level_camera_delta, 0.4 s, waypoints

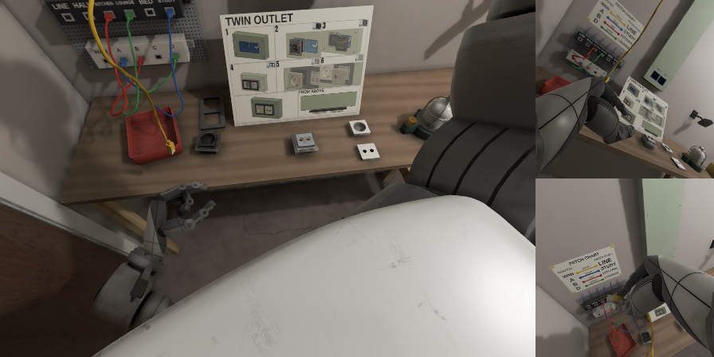R -221 -63 351, -63 69 35, 49 0 87, 2, tips 16 36 134, 19 61 136, 7 49 68, -11 47 60. L -134 465 219, 83 16 53, 46 34 -82, 12, tips 15 -31 134, 17 -70 135, 7 -47 80, -11 -44 71. Base. Head -31 60. Camera 1397, 0 87 49, 100 0 0

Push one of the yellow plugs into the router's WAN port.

R504500501500500500498t509518494i502483493m500500500r500500500 L502500501500500500501t500500500i500500500m500500500r500500500 B503508500
